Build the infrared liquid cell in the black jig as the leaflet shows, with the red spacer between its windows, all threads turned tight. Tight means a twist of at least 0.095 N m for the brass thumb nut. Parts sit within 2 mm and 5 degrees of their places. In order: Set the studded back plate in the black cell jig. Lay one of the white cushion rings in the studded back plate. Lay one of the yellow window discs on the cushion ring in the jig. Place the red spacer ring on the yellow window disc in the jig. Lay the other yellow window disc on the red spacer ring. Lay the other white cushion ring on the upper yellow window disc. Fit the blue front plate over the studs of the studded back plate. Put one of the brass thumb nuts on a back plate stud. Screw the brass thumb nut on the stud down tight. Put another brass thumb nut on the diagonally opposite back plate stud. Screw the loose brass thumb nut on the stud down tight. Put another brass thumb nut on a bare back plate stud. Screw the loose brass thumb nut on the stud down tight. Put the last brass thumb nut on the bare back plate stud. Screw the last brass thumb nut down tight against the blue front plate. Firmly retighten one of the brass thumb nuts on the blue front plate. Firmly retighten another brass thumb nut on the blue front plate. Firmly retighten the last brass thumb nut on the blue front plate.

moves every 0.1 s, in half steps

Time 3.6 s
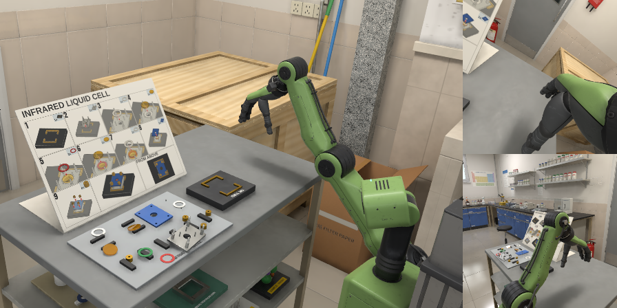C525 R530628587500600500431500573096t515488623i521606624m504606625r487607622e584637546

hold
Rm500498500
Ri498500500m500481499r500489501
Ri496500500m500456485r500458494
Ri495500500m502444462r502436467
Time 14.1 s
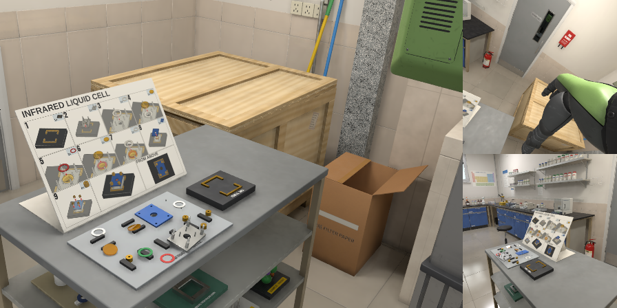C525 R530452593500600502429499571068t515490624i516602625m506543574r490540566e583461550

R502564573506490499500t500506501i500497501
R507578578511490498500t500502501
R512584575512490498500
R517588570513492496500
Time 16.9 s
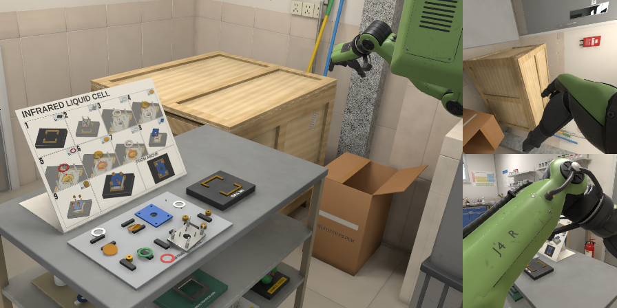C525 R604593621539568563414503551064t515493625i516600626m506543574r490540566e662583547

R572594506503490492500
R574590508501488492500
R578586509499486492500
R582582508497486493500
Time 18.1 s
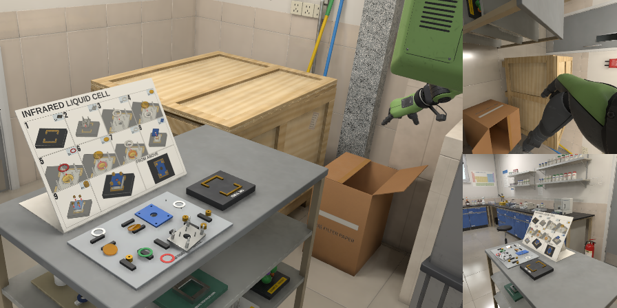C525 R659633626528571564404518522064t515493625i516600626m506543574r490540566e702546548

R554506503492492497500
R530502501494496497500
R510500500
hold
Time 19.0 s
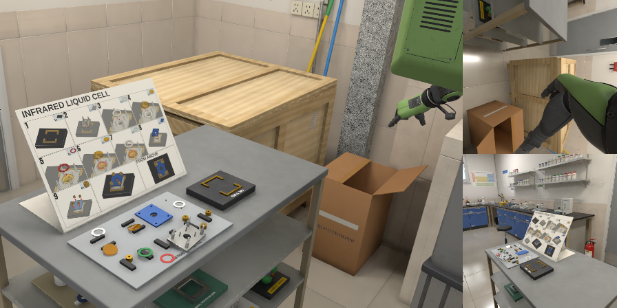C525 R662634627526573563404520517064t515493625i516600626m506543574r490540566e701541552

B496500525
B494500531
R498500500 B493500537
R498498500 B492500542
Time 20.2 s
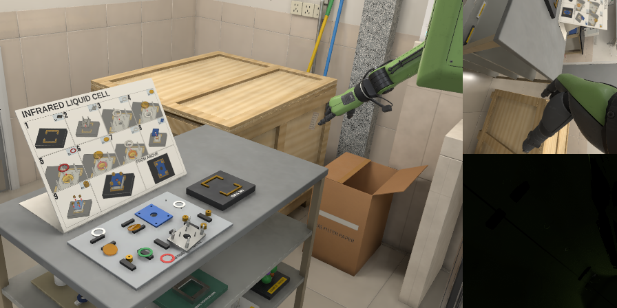C525 R597634625496573568406520474064t515493625i516600626m506543574r490540566e665541574

R498500500 B486499580
R498500500500498500500 B486499583
B485499585
R498500498500500500500 B484499586
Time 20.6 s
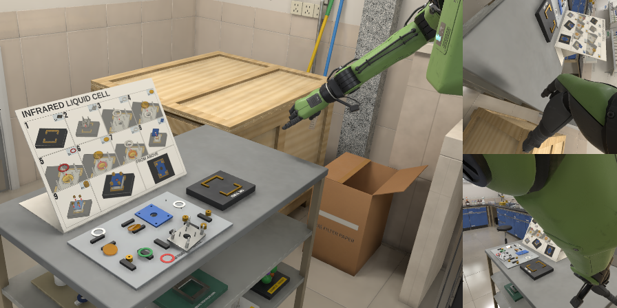C525 R563634611479573565415520451064t515493625i516600626m506543574r490540566e642541578

R500498498 B484499587
B484499588
R500500500 B485499588
B485498588
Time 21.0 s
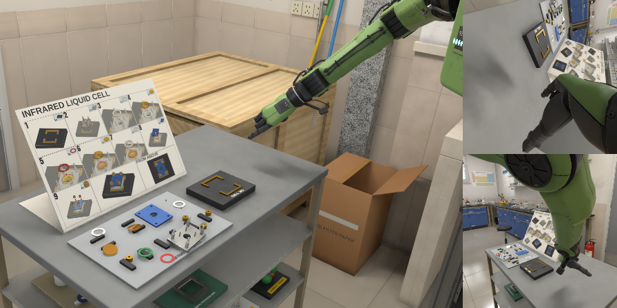C525 R533634589464573558430520431064t515493625i516600626m506543574r490540566e617541577

B485498588
B484498586
B485499583
B485499581
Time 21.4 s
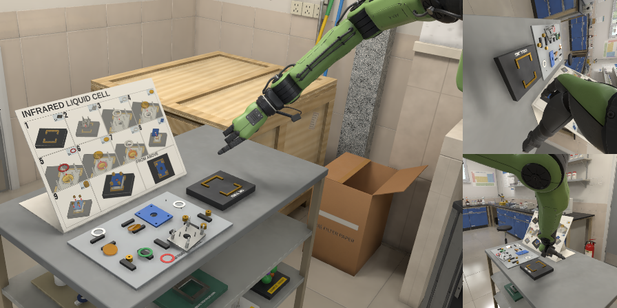C525 R509634560450573547450520416064t515493625i516600626m506543574r490540566e594541570

B486499579
B486499577
B487499574
B488499570
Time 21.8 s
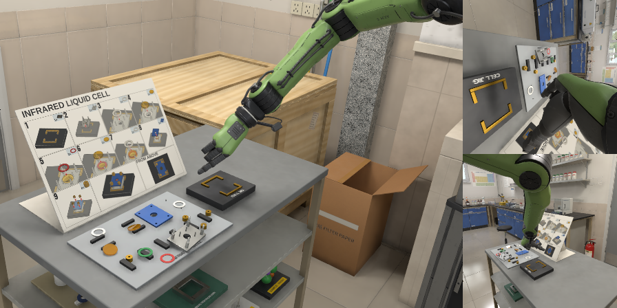C525 R495634529441573535470520407064t515493625i516600626m506543574r490540566e575541558

B488499566
R500500500 B489499561
B490499556
R500500502 B491499551
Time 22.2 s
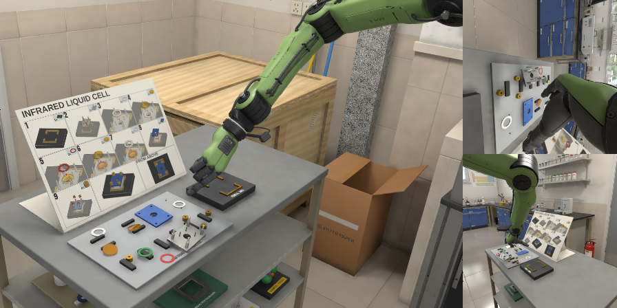C525 R489634503435573523488520403064t515493625i516600626m506543574r490540566e562541546

B492499546
B493499540
B494499534
B495499528
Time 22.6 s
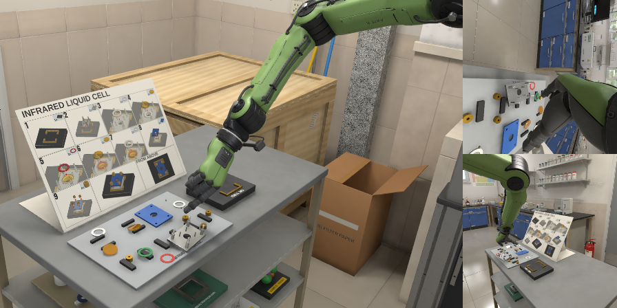C525 R487634485433573515500520402064t515493625i516600626m506543574r490540566e555541537

B496499523
R500500502 B497499517
B498499511
hold
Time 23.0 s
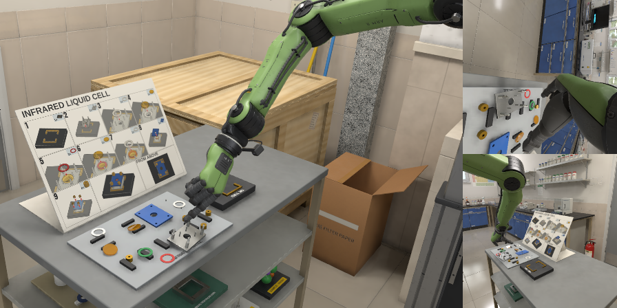C525 R487634478432573512505520402064t515493625i516600626m506543574r490540566e552541533

hold
hold
R502516498495498505500 B500500500
R505532495492498509500
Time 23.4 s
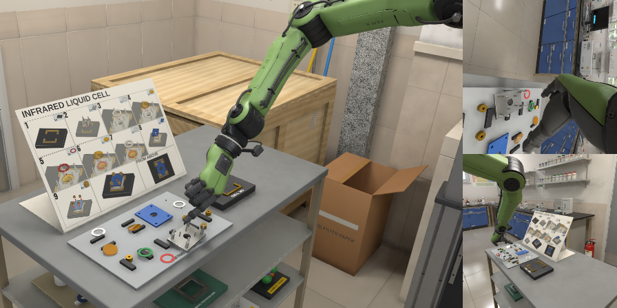C525 R487635477431572510505519402064t515493625i516600626m506543574r490540566e554543533

R507538495492498509500
R505530495494496509500
R503518496
hold
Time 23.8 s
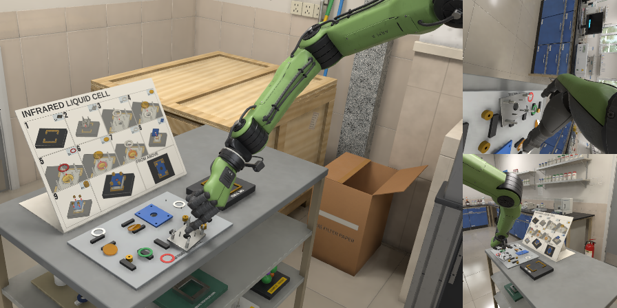C525 R488641476427568506506515401064t515493625i516600626m506543574r490540566e561554532

hold
hold
R502518500497502504500
R502536500495502507500
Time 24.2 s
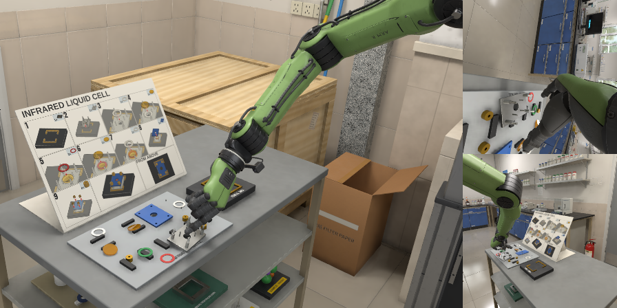C525 R488642476427568506506515401064t515493625i516600626m506543574r490540566e562556532

R502542500495500507500
R502536500497500508500
R502532500497502506500
R500526498497502504500
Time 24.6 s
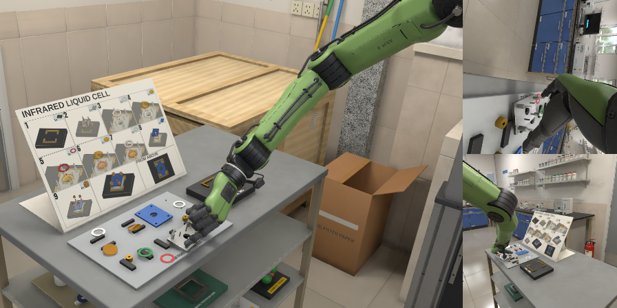C525 R488650476424564504505512401064t515493625i516600626m506543574r490540566e567566528

R500520498497500504500
R502516500
R502510500
R502504500500500500500
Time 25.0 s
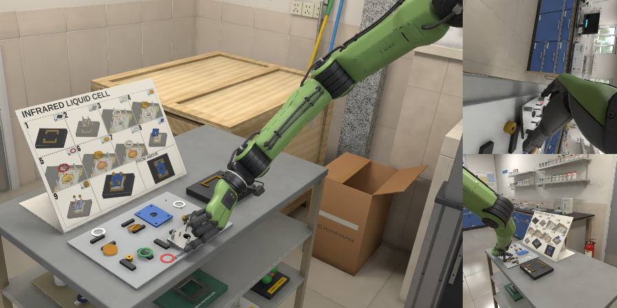C525 R488654476422563503504511401064t515493625i516600626m506543574r490540566e569570525

R500500500
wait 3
Rt500507500i500494500
Rt500511500i500490500
Ri500490499
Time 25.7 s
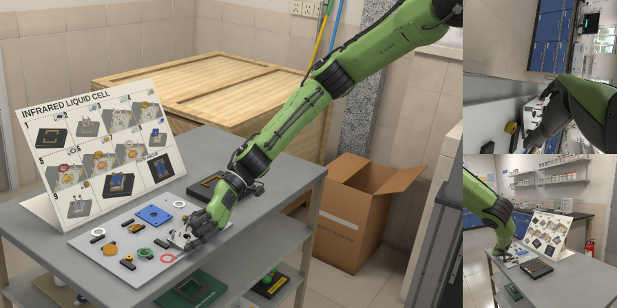C525 R488654476422563503504510401055t515499625i516595626m506543574r490540566e569570525

Rt499509499i499504499
Rt499501501i499497501
Rt500506501i500491502m500500497r500500498
Rt501507501i501482502r500500497
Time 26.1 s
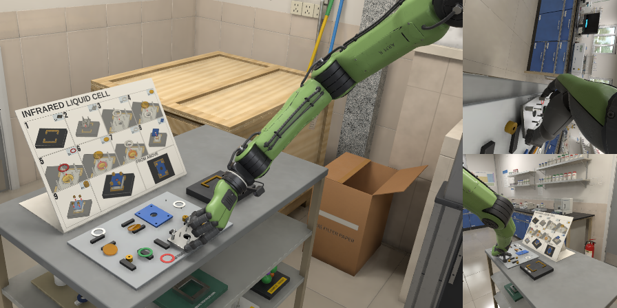C525 R488654476422563503504511401053t515501625i515594626m506543573r490540565e569570525

Rt501510501i501486501m500500497
Rt500511501m500500497r500500497
Rt500512501m500500497r500500497
Rm500500497
Rm500500497r500500497
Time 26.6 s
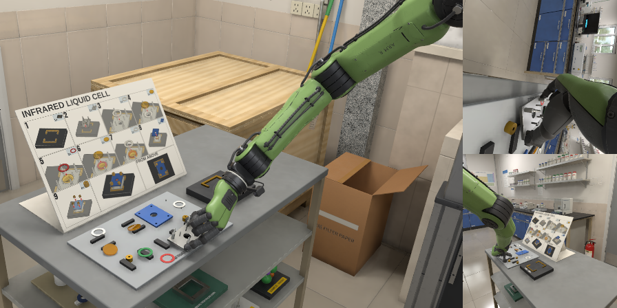C525 R488654476422563503504510401052t515501625i516592626m506544568r490540561e569570525

hold
Rm501500497r500501497
hold
Rm500500497r500501498
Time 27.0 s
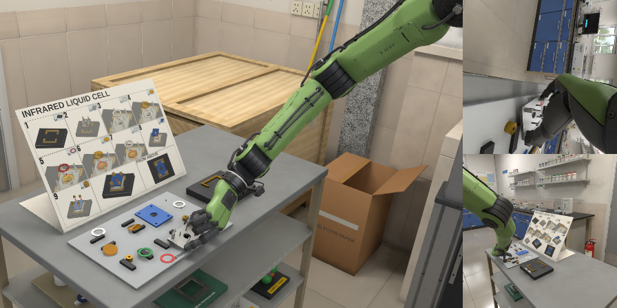C525 R488654476422563503504510401052t515501625i516592626m507544564r490541557e569570525

hold
hold
R500492500m500502499r500502499
R498476500503500496500
R498462500503500494500
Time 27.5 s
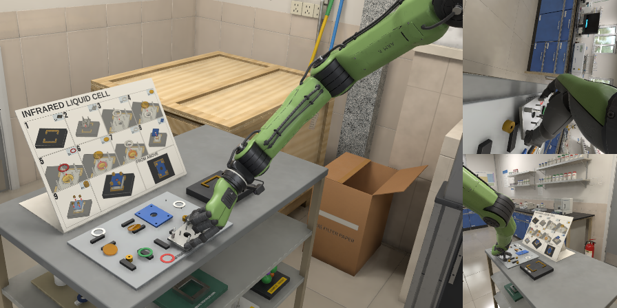C525 R488652476423564504504511401053t516501625i516592626m506545563r490543556e568568527

R498456498503498492500
R500464498
R500480498
hold
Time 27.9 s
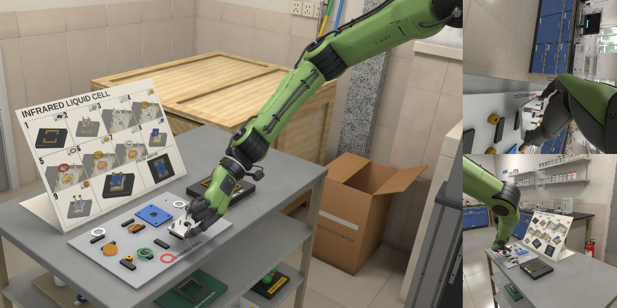C525 R488645476426567504506513401053t516501625i516592626m506546562r490543556e564560531

R500498498500500500500
hold
R503496509503506496500
R508494526510516490500
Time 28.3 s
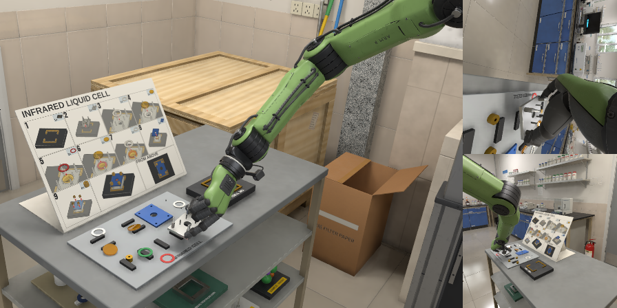C525 R488645477426567506504513401053t516501625i516592626m506546562r490543556e564559531

R511490540514524486500
R514490549514528486500
R514490551514530488500
R514490549513532492500
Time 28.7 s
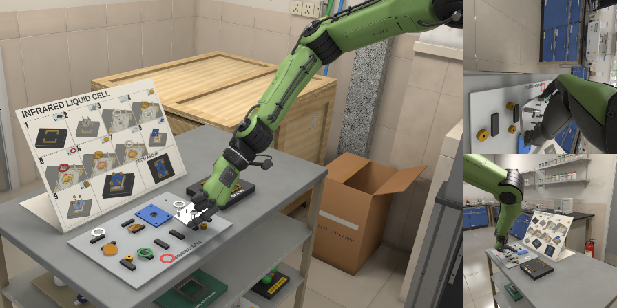C525 R491644487436572526487524404053t516501625i516592626m506546562r490543556e560550534

R512490547513534496500
R512492547511536498500
R513492545508536499500
R513492543506536501500
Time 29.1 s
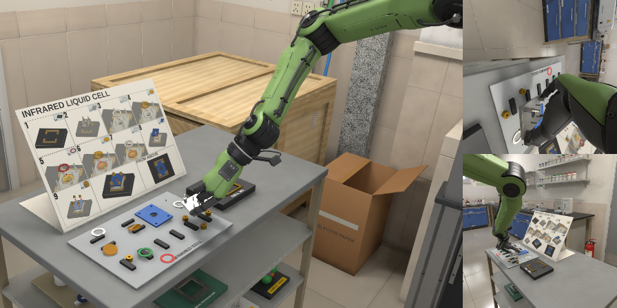C525 R494642498448571547464531412053t516501625i516592626m506546562r490543556e558546536

R513492543506536503500
R511492540503536505500
R511492540503536507500
R512492538503536507500
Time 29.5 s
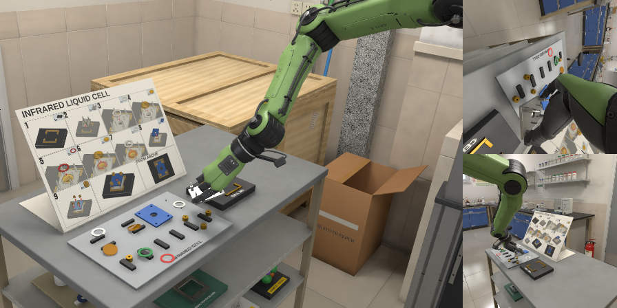C525 R496641507460568561441532426053t516501625i516592626m506546562r490543556e558544536

R512494537501534508500
R510494536500534510500
R510494536500536510500
R510494534500534512500
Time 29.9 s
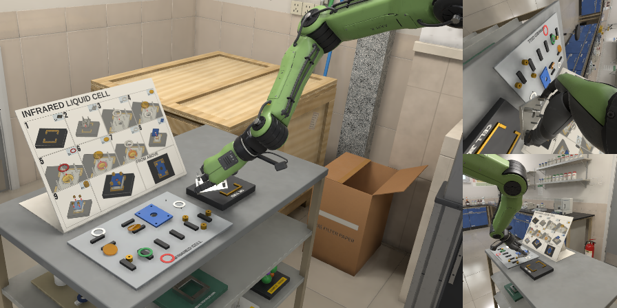C525 R499640516473566570422528444053t516501625i516592626m506546562r490543556e560545537

R508492534502534512500
R509492532502534512500
R509494532500534514500
R509494532500534514500
